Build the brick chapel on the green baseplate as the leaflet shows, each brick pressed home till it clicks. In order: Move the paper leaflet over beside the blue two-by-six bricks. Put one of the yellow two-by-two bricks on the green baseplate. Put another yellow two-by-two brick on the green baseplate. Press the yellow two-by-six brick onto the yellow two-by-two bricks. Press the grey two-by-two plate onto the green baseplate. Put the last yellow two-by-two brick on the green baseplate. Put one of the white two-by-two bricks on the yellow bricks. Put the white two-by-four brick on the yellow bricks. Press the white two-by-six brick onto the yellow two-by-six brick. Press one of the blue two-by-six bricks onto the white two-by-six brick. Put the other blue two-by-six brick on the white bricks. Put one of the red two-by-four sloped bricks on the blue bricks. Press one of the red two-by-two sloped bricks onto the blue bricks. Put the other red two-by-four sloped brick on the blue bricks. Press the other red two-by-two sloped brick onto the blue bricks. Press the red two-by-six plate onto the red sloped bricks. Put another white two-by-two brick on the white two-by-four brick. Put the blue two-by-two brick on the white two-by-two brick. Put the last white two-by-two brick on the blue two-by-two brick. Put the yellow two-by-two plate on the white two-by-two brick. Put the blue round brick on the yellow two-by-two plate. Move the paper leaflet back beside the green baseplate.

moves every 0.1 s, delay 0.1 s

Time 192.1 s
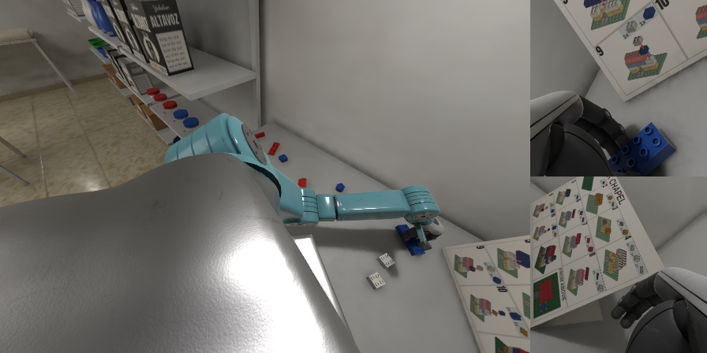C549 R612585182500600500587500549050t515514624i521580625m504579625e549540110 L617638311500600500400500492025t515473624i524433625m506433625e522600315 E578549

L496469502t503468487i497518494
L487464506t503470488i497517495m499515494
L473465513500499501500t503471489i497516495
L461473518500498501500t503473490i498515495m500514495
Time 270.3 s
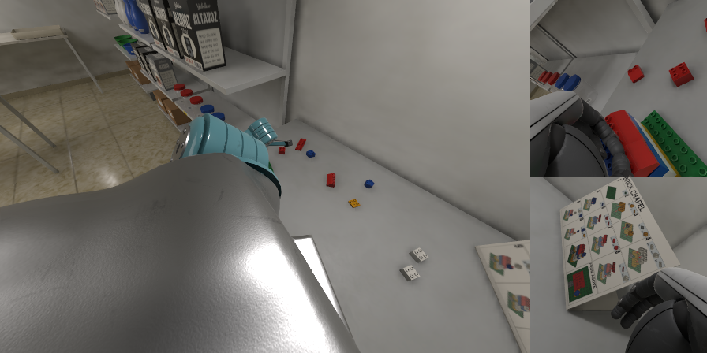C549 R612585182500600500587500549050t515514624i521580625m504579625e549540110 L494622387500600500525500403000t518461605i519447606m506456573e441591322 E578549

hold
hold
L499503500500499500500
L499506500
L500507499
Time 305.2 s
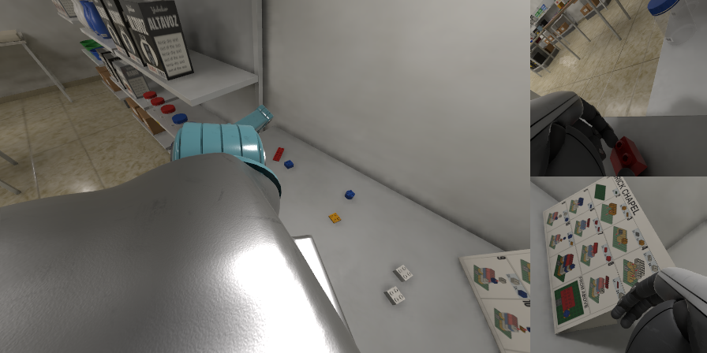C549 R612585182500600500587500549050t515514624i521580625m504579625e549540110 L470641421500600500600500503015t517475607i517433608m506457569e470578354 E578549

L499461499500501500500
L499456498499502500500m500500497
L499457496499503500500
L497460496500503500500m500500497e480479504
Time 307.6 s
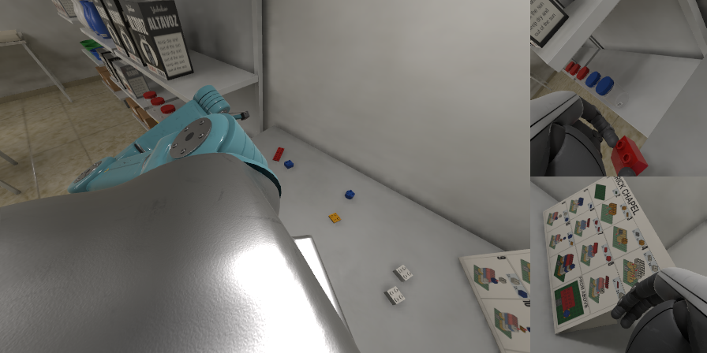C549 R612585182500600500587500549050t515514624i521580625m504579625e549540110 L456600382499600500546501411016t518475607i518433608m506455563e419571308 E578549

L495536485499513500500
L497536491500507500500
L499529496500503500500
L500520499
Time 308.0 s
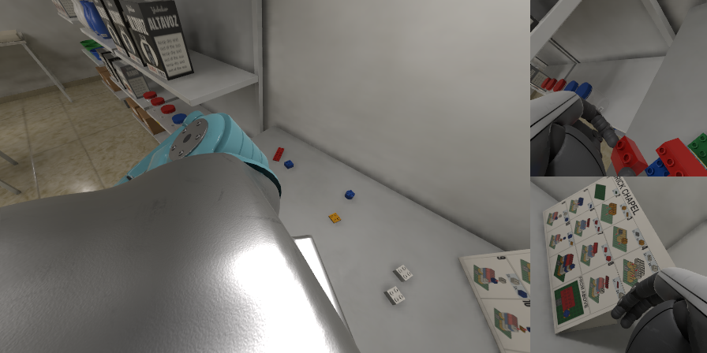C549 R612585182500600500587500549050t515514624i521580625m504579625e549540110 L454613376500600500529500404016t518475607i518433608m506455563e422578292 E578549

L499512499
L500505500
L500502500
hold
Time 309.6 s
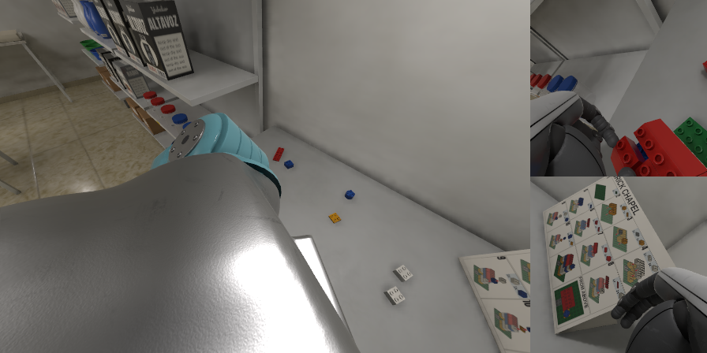C549 R612585182500600500587500549050t515514624i521580625m504579625e549540110 L453625376503600498526497404016t518475607i518433608m506455563e424582289 E578549

Lt499496498i500505498
Lt500500499i500501500
Lt500501500i500499500
Lt500502500i500498500
Lt500503500i500498500
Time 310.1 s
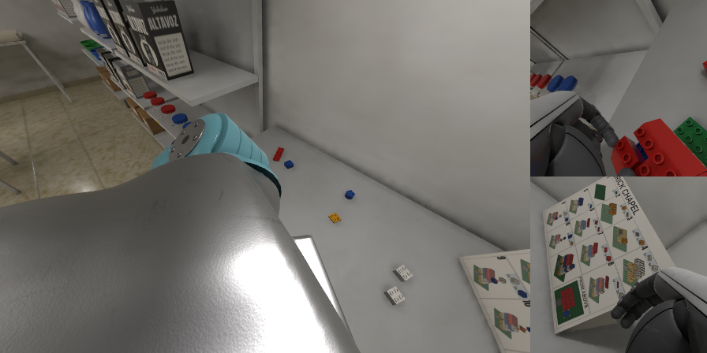C549 R612585182500600500587500549050t515514624i521580625m504579625e549540110 L453625376503600498526497404018t518476607i518432608m506455563e424582289 E578549

Lt500503500i500497500
Lt499505500i499494500m500501504
Lt499502500m500502507
Li499497499m500502507
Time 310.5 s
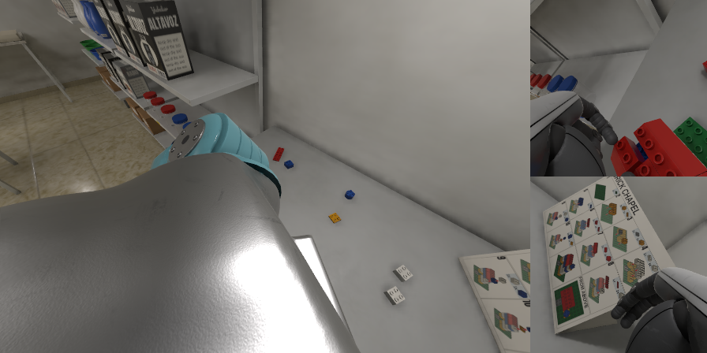C549 R612585182500600500587500549050t515514624i521580625m504579625e549540110 L453625376503600498526497404024t517481607i517427608m506455565e424582289 E578549

Lm500501507
Lm500500505
hold
hold
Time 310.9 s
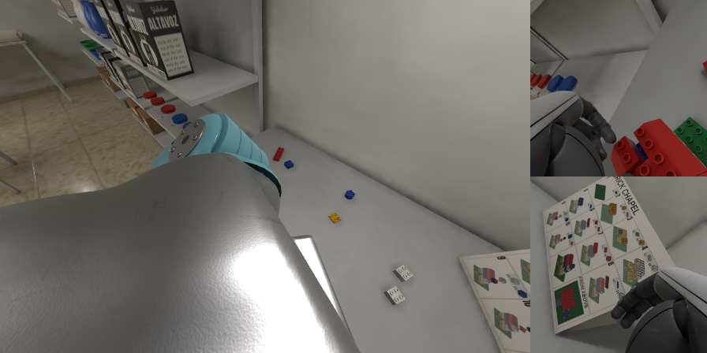C549 R612585182500600500587500549050t515514624i521580625m504579625e549540110 L453625376503600498526497404024t517480607i516426607m506457573e424582289 E578549

hold
L500499500
L500497500
L500496500
L500495500
L502497500501500501500
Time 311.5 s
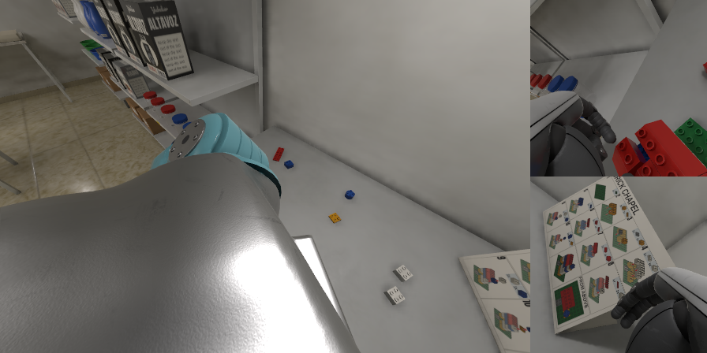C549 R612585182500600500587500549050t515514624i521580625m504579625e549540110 L453624376503600498526497404024t517480607i516426607m506457574e424581289 E578549

L506499500502499503500
L507500500502499503500
hold
hold
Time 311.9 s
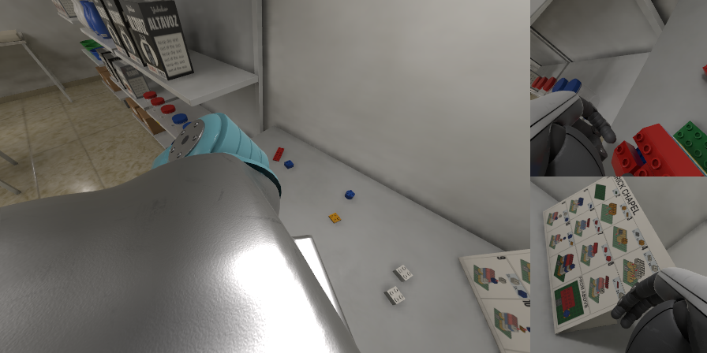C549 R612586182500600500587500549050t515514624i521580625m504579625e549540110 L455623376500600500527500404024t517480607i516426607m506457574e425583289 E578549

L500501500
hold
hold
hold
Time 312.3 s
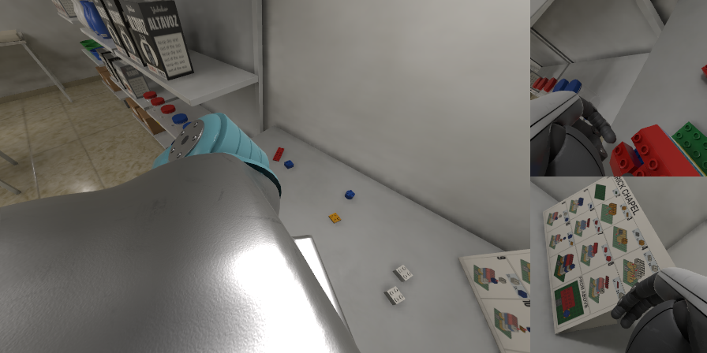C549 R612585182500600500587500549050t515514624i521580625m504579625e549540110 L455623376500600500527500404024t517480607i516426607m506457574e425583289 E578549

L500500500500499500500t500495499i500505500
L499500501t501490499i501511500
L500500501500499500500t501490499i501512500
Lt501491500i501507500
Lt500497501i500501500
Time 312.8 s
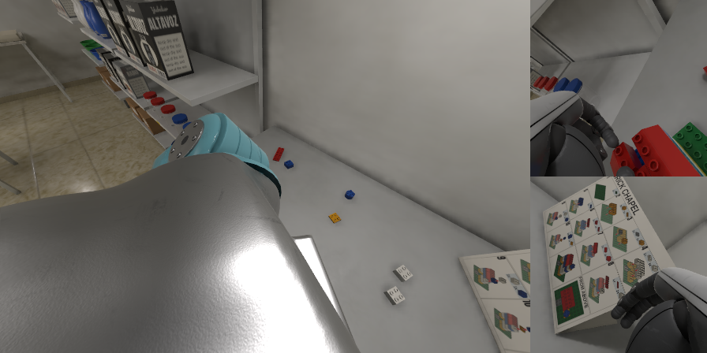C549 R612585182500600500587500549050t515514624i521580625m504579625e549540110 L455623377500600500528500404012t517473606i517435608m506457574e425583290 E578549

Lt499505500i500501499
Lt500503499i501504498m500500497
Lt500503498i501503498
L501500500t501498499i501505499m500500497
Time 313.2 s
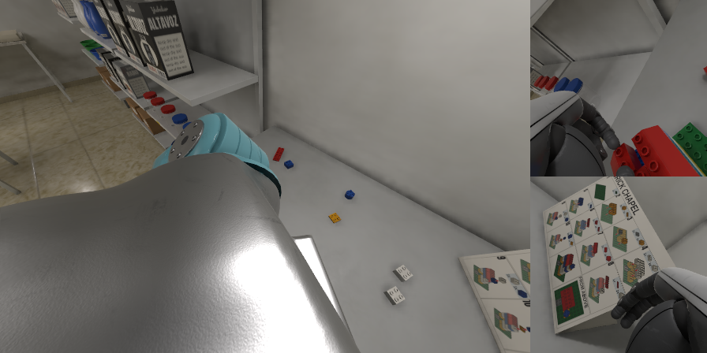C549 R612585182500600500587500549050t515514624i521580625m504579625e549540110 L455623377500600500528500404013t517474607i518436607m506457573e425583290 E578549

L502499500t500498499m500500497
L503499500500501500500t500497500m500500497
L503500500t500497499i500505499m500500497
L503501500m500500497
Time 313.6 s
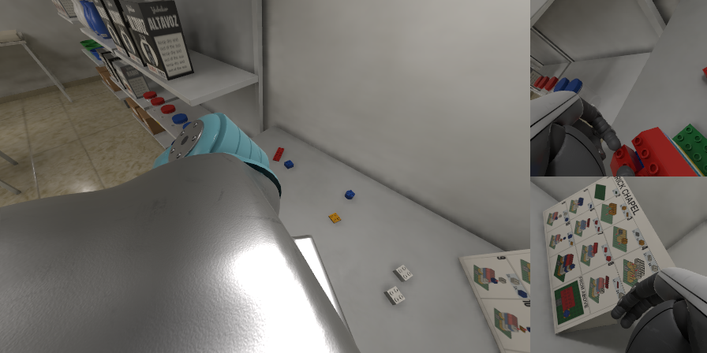C549 R612585182500600500587500549050t515514624i521580625m504579625e549540110 L456623377500600500528500404011t517474606i518438607m506457569e425583290 E578549

L504501500t500497498m500500497
Li501506498m500500497
L502502500
Lm500499498
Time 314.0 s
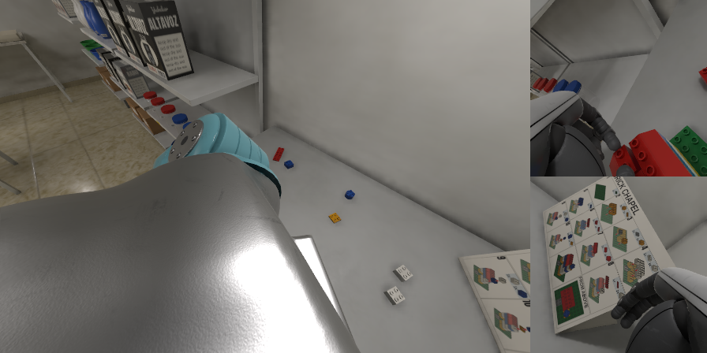C549 R612585182500600500587500549050t515514624i521580625m504579625e549540110 L457623377500600500528500404011t517473607i518437608m506457565e425583291 E578549

L501502501
hold
L500502500
L499502500
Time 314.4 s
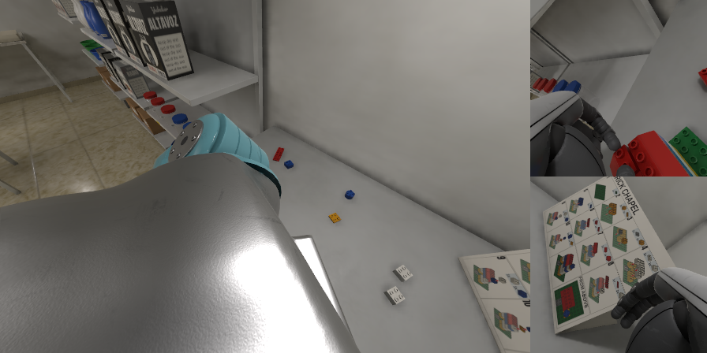C549 R612586182500600500587500549050t515514624i521580625m504579625e549540110 L457623377500600500528500404011t517473607i518437608m506456563e425584291 E578549

L499502499
hold
L500502499
hold
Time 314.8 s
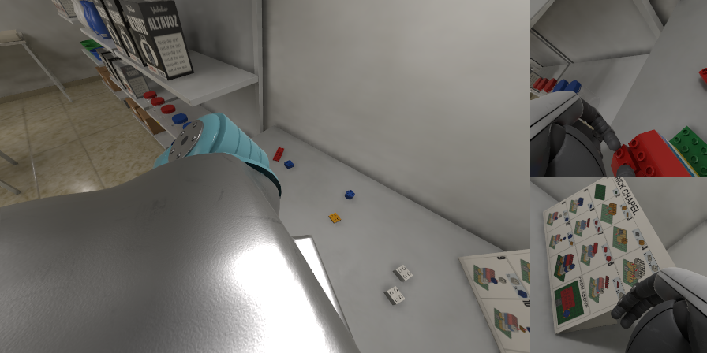C549 R612585182500600500587500549050t515514624i521580625m504579625e549540110 L457623377500600500528500404011t517473607i518437608m506456563e425584291 E578549

L500502500
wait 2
L501501500500501500500
L502501500
L502501500500502500500
L502501500
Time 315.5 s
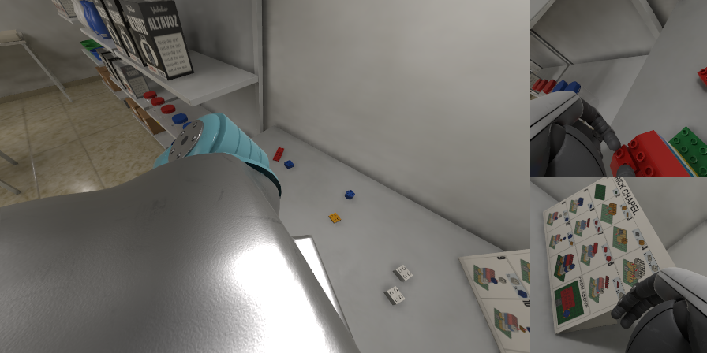C549 R612585182500600500587500549050t515514624i521580625m504579625e549540110 L457623377500600501527501404011t517473607i518437608m506456563e425584291 E578549

hold
hold
hold
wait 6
L500502500t498498498i501506497m500499499
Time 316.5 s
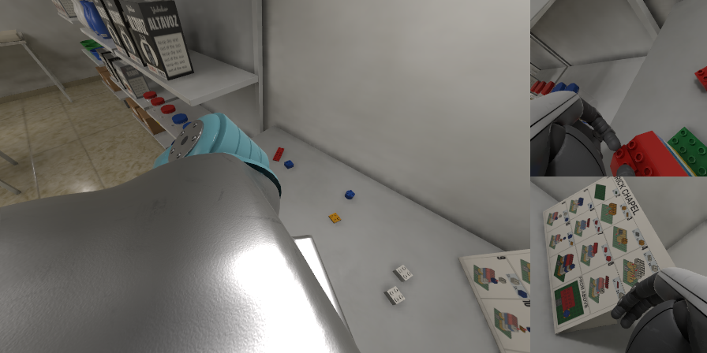C549 R612585182500600500587500549050t515514624i521580625m504579625e549540110 L458623377500600501525501403011t518473607i518437608m506456563e425583291 E578549

hold
L500502500
hold
L500501500
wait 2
L500500500t500499500i501503499
Lt500499500i500501500
Lt500501500i500499500
L500500500t500502500i500498500
Lt500503500i500497500
Lt499505500i499493500m500501502
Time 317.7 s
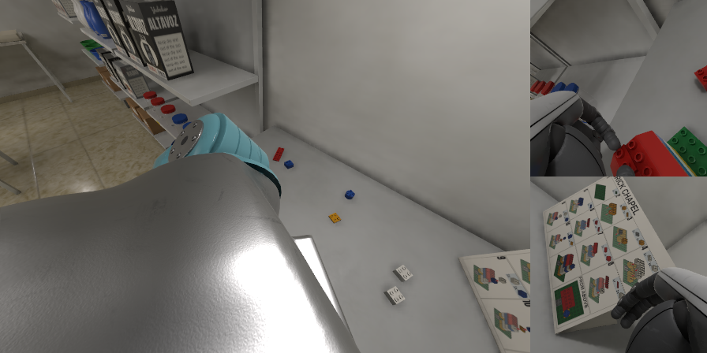C549 R612585182500600500587500549050t515514624i521580625m504579625e549540110 L458623377500600501525500403013t517474607i518436608m506455562e425583291 E578549

Lt499502500m500502507
Lm500502507
Lt500499500i500499500m500501507
Lm500500505
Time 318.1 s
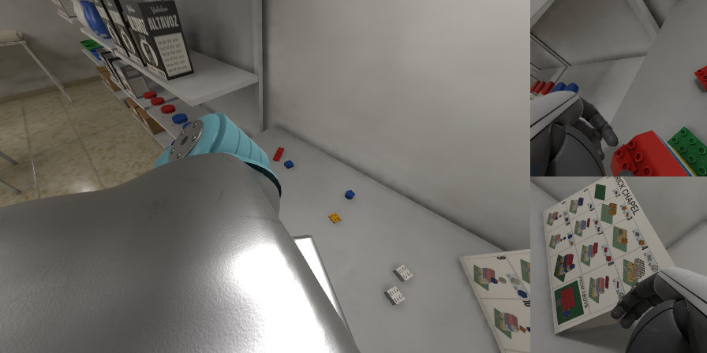C549 R612585182500600500587500549050t515514624i521580625m504579625e549540110 L458623377500600501525501403019t516477607i517430608m506457568e425583290 E578549

Lm500500504
hold
hold
hold
L500498500
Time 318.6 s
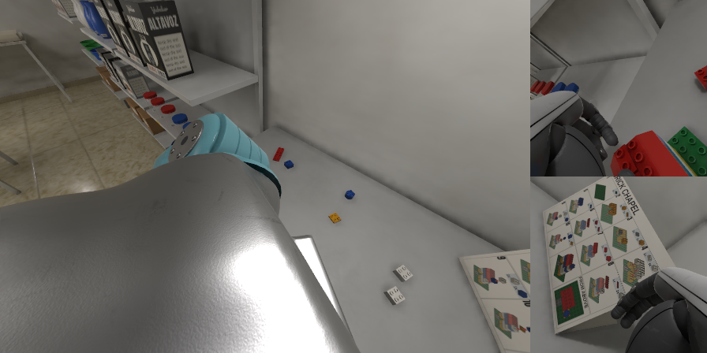C549 R612585182500600500587500549050t515514624i521580625m504579625e549540110 L458623377500600501525501403018t517476607i517430608m506457574e425583290 E578549

L500496500
L500495500
hold
hold
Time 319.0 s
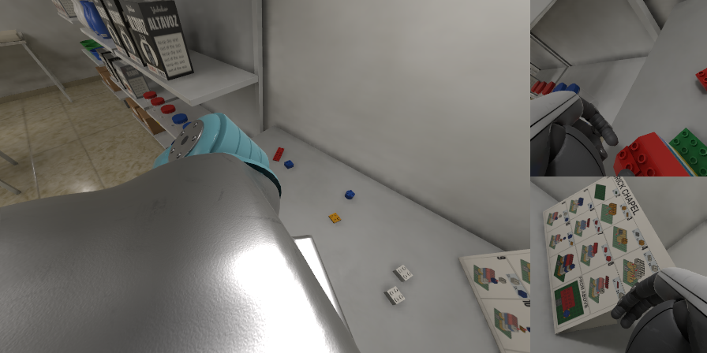C549 R612585182500600500587500549050t515514624i521580625m504579625e549540110 L458622377500600501525501403018t517476607i517430608m506457574e425583291 E578549

hold
Lt501495500i501505500
hold
Li501505500
Li500505500
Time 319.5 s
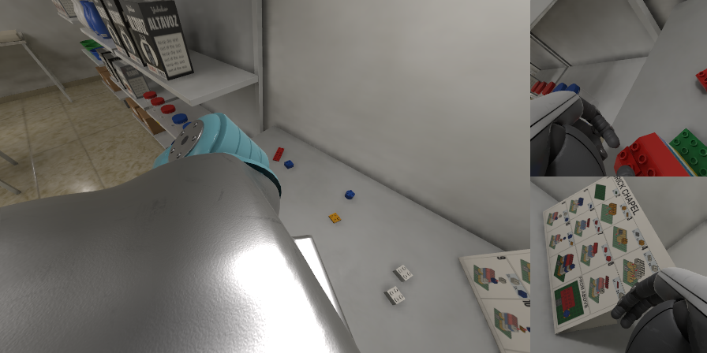C549 R612585182500600500587500549050t515514624i521580625m504579625e549540110 L458622377500600501525501403012t517472607i518434608m506457574e425583291 E578549

Li500505500
Lt500498500i500505500
Lt500497500i501505500
Lt500496500i501505500
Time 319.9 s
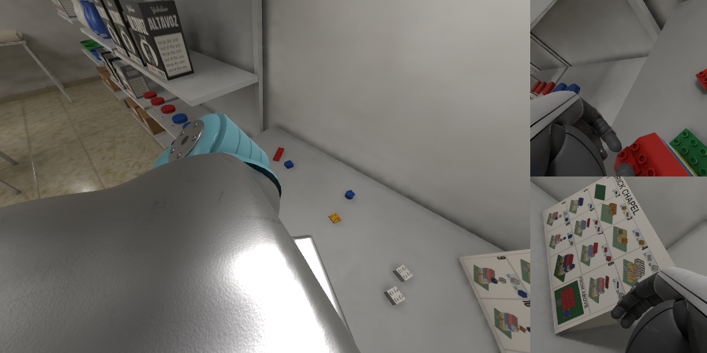C549 R612585182500600500587500549050t515514624i521580625m504579625e549540110 L458622377500600501525501403007t518470607i518440608m506457574e425583291 E578549

Lt500496500
Lt500496499
Lt500497499
Lt500497500
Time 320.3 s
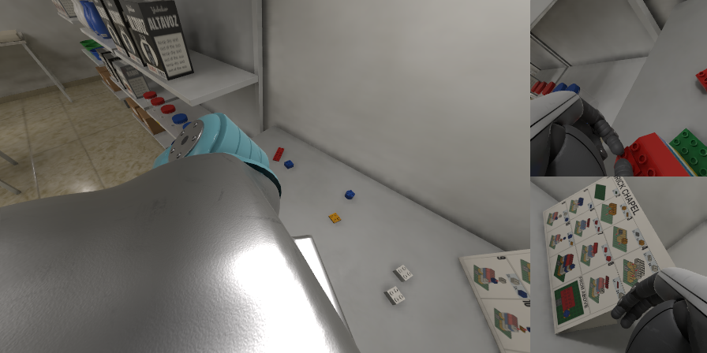C549 R612585182500600500587500549050t515514624i521580625m504579625e549540110 L458622377500600501525501403000t517466607i519444608m506457574e425583291 E578549

Lt500497500
Lt500500499i500502499
Lt501497497i501506497m500500498
Lt500501500i500501500m500500501
L498500499499499500500t500497499i500502499m500499500
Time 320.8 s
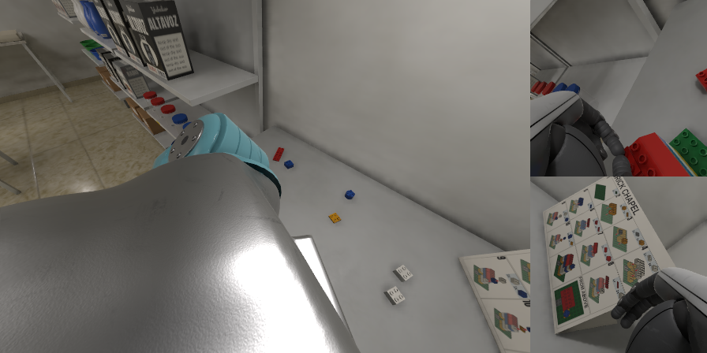C549 R612585182500600500587500549050t515514624i521580625m504579625e549540110 L458622377500600501525501403000t518462605i519447607m506457573e425583291 E578549

L496501498499498500500t500500501i499497501m500499502
L496501498t500499501
L497501498500499500500m500500501
hold
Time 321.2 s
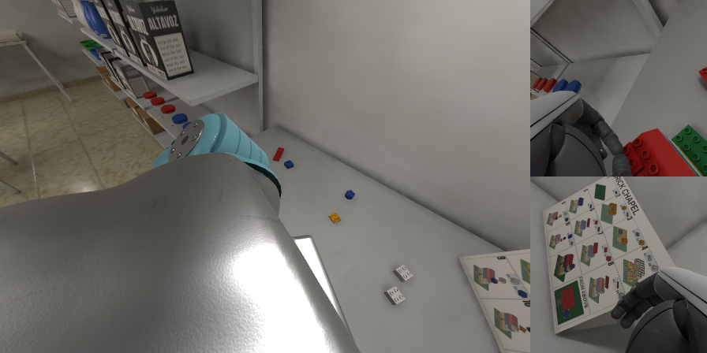C549 R612585182500600500587500549050t515514624i521580625m504579625e549540110 L456622376500600500527500404000t518462606i519445607m506456574e425583290 E578549

L500500500
hold
L501501501
L500503501
L500505500
L500506499
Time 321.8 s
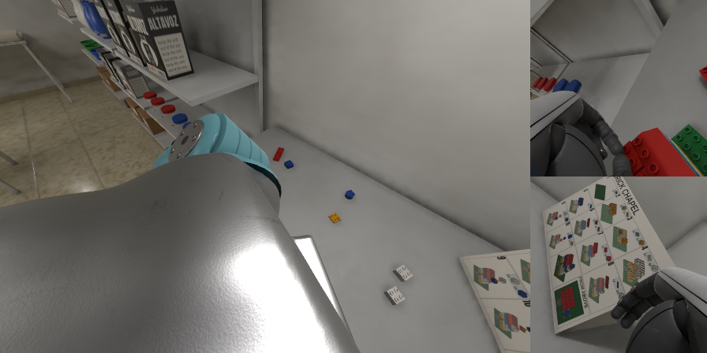C549 R612585182500600500587500549050t515514624i521580625m504579625e549540110 L456623376500600500527500404000t518462606i519445607m506456575e425583290 E578549

L500508498
L499510498i500499502
L499512497t500501501
L499513497
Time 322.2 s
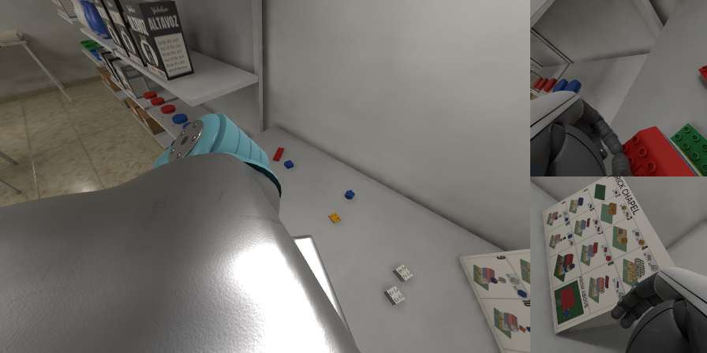C549 R612586182500600500587500549050t515514624i521580625m504579625e549540110 L456624376500600501527501404000t518461605i519445606m506456575e425584289 E578549

L499515496t500500501i500499501m500500499
L499517496t500498499i500501500m500500497e501502495
L499518496t500495498i500504499e502502496
Lt501493497i501508499m500500497e502503496
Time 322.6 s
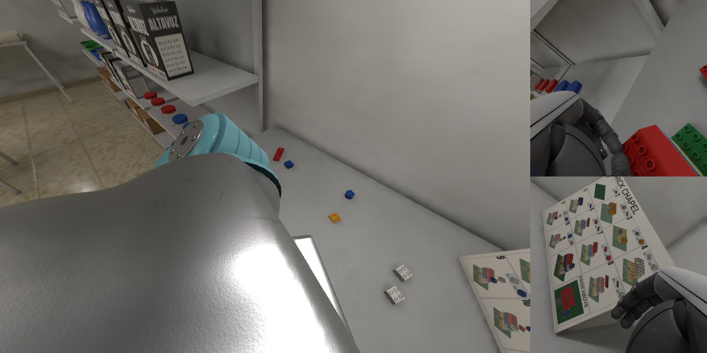C549 R612586182500600500587500549050t515514624i521580625m504579625e549540110 L456624377500600502527502404000t518460604i519444605m506456573e426584289 E578549

L500516495t502490496i502510498m500500497
Li502510498m500500497
Lm500500497
L501514496t501492497i500509498m500500497
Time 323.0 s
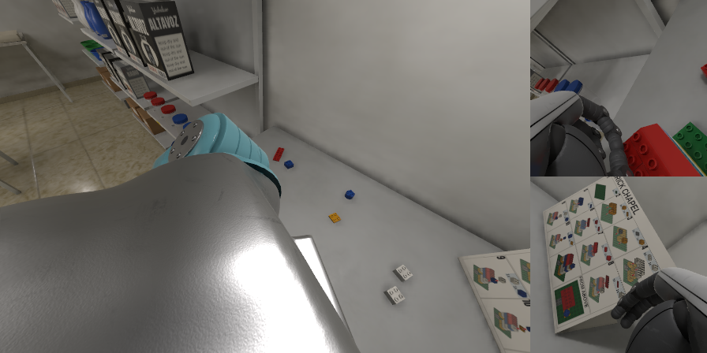C549 R612586182500600500587500549050t515514624i521580625m504579625e549540110 L456625376500600503527502404000t518457602i521446603m506456570e426584288 E578549

L499512497t501493497i501509498m500500497
L499509498i501509499m500500497
L499506499t501493498i501508499m500500497
L499503499t501494498m500500497
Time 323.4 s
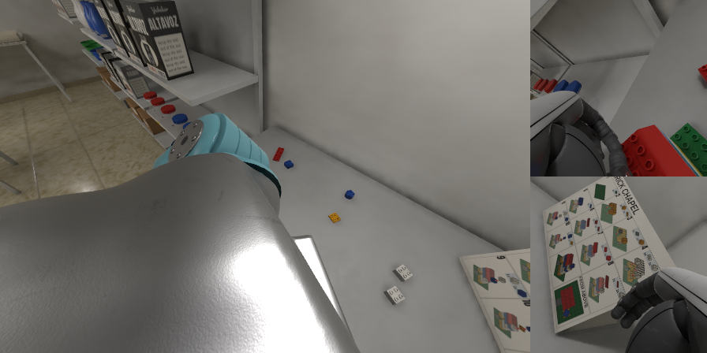C549 R612586182500600500587500549050t515514624i521580625m504579625e549540110 L456624376500600502527502404000t518457603i519446604m507456566e425584289 E578549

L500501499t500504503i499497504m500500509
L500498500
L500494500i499496504
L499494500i499497503
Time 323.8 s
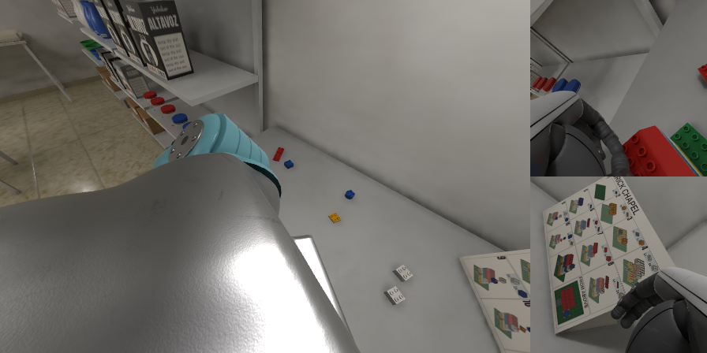C549 R612585182500600500587500549050t515514624i521580625m504579625e549540110 L456624376500600500527500404000t518460606i519446607m507457571e425583289 E578549

Li500499500
L500499500i500501499
hold
Li500501499
L501497500t500506500i500495499
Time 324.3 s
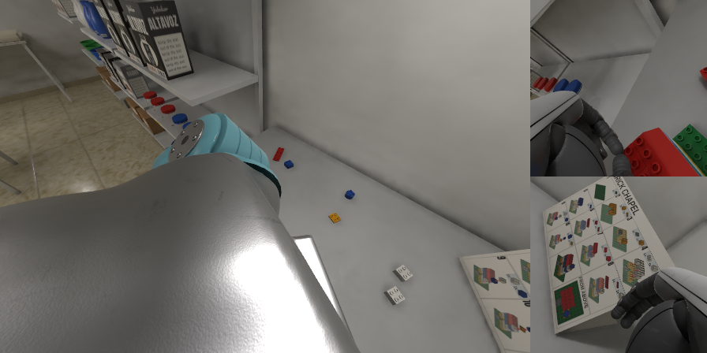C549 R612585182500600500587500549050t515514624i521580625m504579625e549540110 L456622376500600500527500404000t518461607i518444609m507456574e425582290 E578549

L501492500t500511501i499490499
L503486501500502500500t499515500i498485500
L508481502500506500500t498515501i498485500
L515482503500511500500
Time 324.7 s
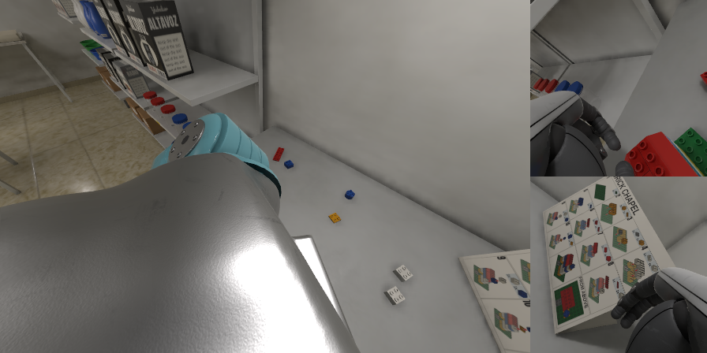C549 R612585182500600500587500549050t515514624i521580625m504579625e549540110 L457619376500600500526500404011t518471607i518434608m507456574e424581291 E578549

L521489503500515500500t499506500
L525496504500517500500e495492513
L526500504500519500500t500501499
L526503504500519500500
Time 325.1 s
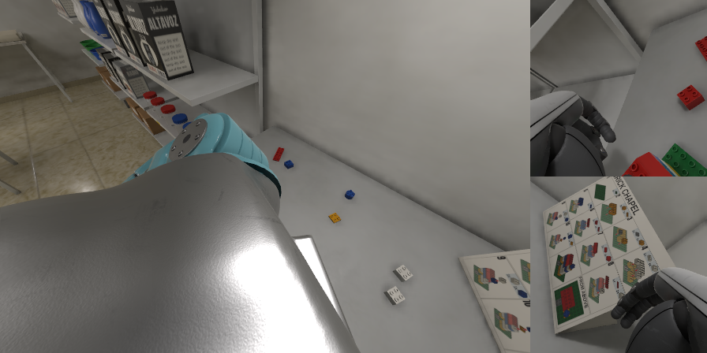C549 R612585182500600500587500549050t515514624i521580625m504579625e549540110 L465613377500600500507500400026t516482607i516424608m507456574e421578296 E578549

L526504505500518500500
L526504505500518500500e506507513
L526504504500518499500e509510512
L526504504500518499500e506505514
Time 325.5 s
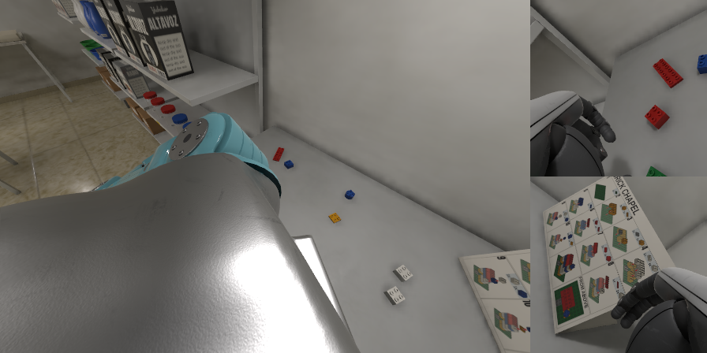C549 R612585182500600500587500549050t515514624i521580625m504579625e549540110 L476615379499600500479500402026t516482606i516424608m507456574e422577303 E578549

L526504505500519500500
L526504505500519500500
L525503505500518500500
L525503504500518499500
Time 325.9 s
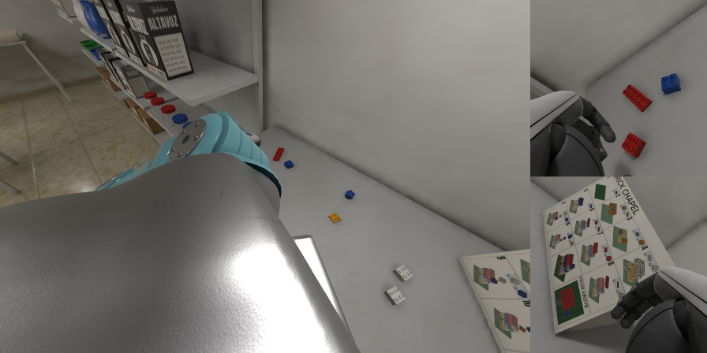C549 R612586182500600500587500549050t515514624i521580625m504579625e549540110 L487617381499600500453500412026t516482606i516424608m507456574e424578310 E578549

L526504504500518499500
L526504505500518500500
L526503505500518500500
L526504504500518500500
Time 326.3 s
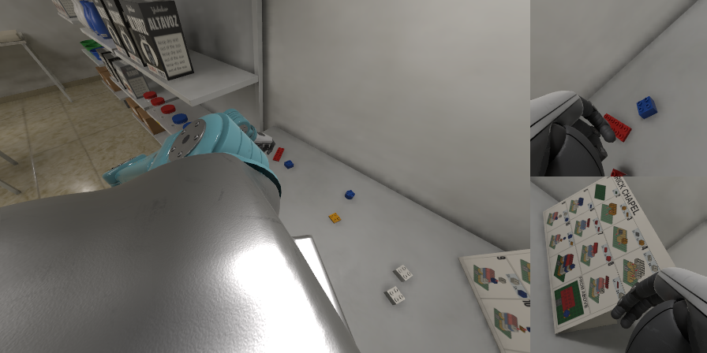C549 R612586182500600500587500549050t515514624i521580625m504579625e549540110 L498618383499600500432500427026t516482606i516424608m507456574e426576320 E578549

L526504504500519499500
L526504505500519499500
L525503505500518500500
L526503505500518500500
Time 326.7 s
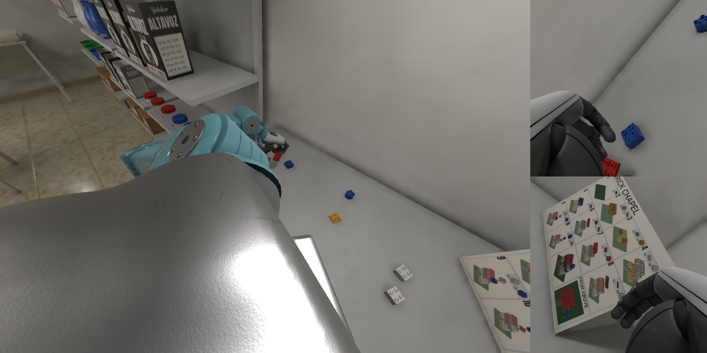C549 R612586182500600500587500549050t515514624i521580625m504579625e549540110 L510620385500600500414500449026t516482606i516424608m507456574e431573331 E578549

L526504504500518500500
L526504504500518500500
L526504504500518500500
L526503505500518499500
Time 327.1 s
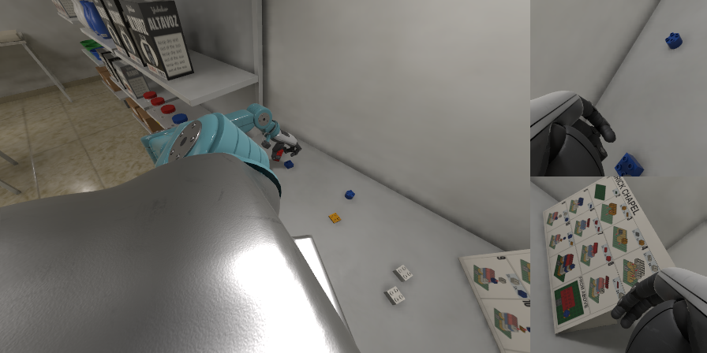C549 R612586182500600500587500549050t515514624i521580625m504579625e549540110 L521622387499600500404499473026t516482606i516424608m507456574e439571342 E578549

L525503505500519499500
L525504504500519500500
L526504504500518500500
L526505504500518500500e531490521
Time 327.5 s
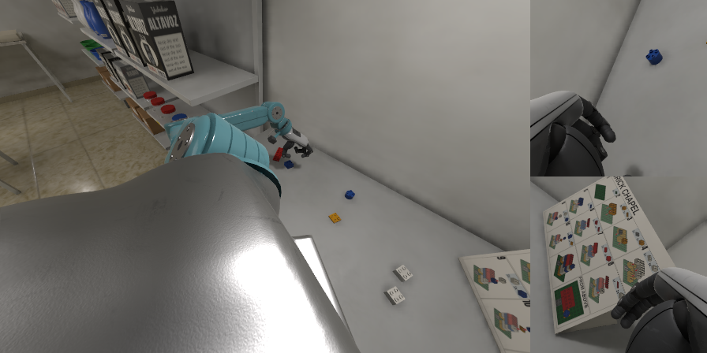C549 R612586182500600500587500549050t515514624i521580625m504579625e549540110 L532623389500600500400500501026t516482606i516424608m507456574e450569352 E578549

L526506504500518500500
L524509505500517500500
L521513505500515499500
L516516503500511499500
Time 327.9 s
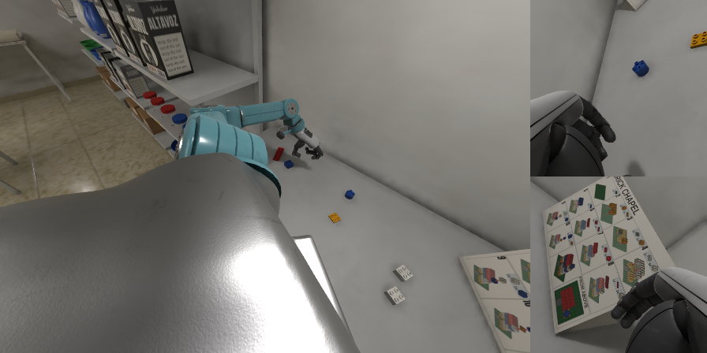C549 R612585182500600500587500549050t515514624i521580625m504579625e549540110 L542626391499600500404499527026t516482606i516424608m507456574e464565360 E578549

L510516501500507500500
L505513500
hold
hold
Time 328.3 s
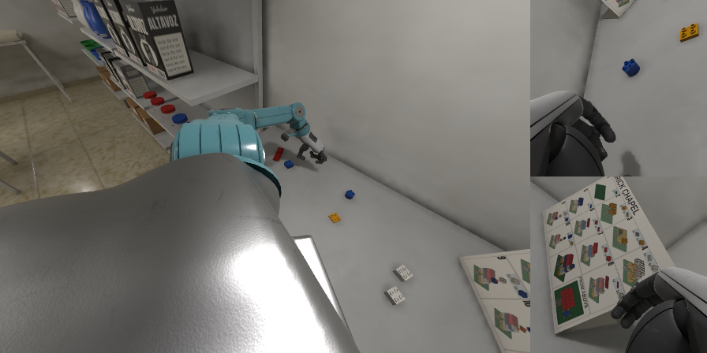C549 R612585182500600500587500549050t515514624i521580625m504579625e549540110 L547632392500600500407500537026t516482606i516424608m507456574e473568361 E578549

hold
B498503501
B492513503
B484526505
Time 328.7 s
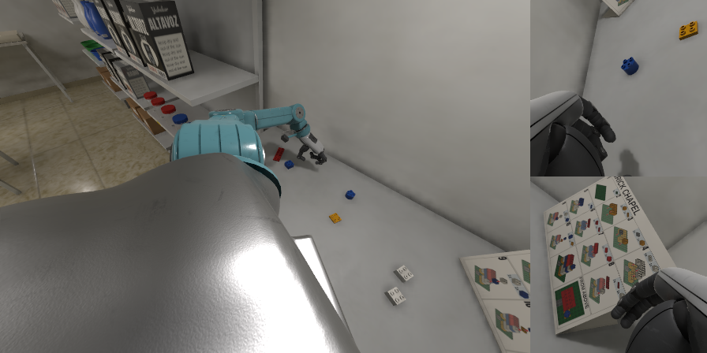C549 R612586182500600500587500549050t515514624i521580625m504579625e549540109 L547632392499600500407499537026t516482606i516424608m507456574e473568361 E578549

B476537507
B472544509
B472545510
B474541509
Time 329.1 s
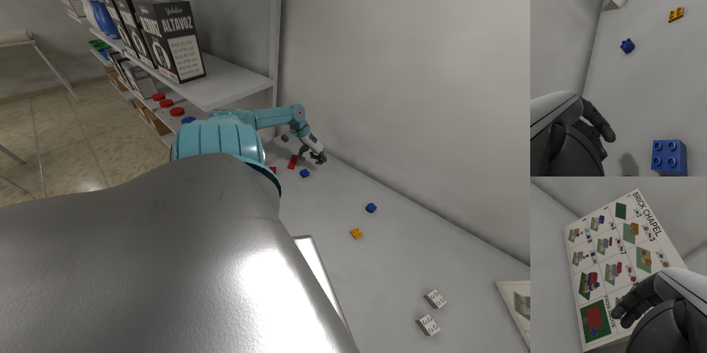C549 R612585182500600500587500549050t515514624i521580625m504579625e551540107 L547632392500600500407500537026t516482606i516424608m507456574e476568358 E578549

B479533507
B487521504
hold
hold
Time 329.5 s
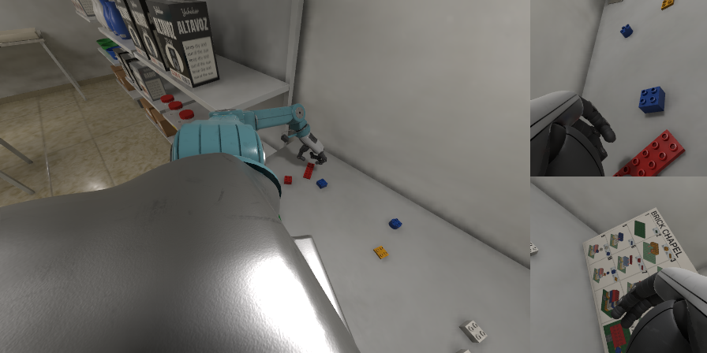C549 R612585181500600500587500549050t515514624i521580625m504579625e550540108 L548633392500600500407500537026t516482606i516424608m507456574e474568360 E578549

L501499499501500500500
hold
L499501501
hold
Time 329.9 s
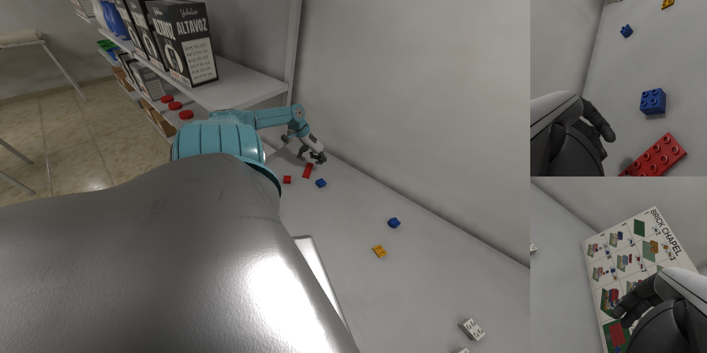C549 R612585182500600500587500549050t515514624i521580625m504579625e549540109 L547633392500600501407500537026t516482606i516424608m507456574e473568360 E578549

hold
hold
L500501500
L500505499
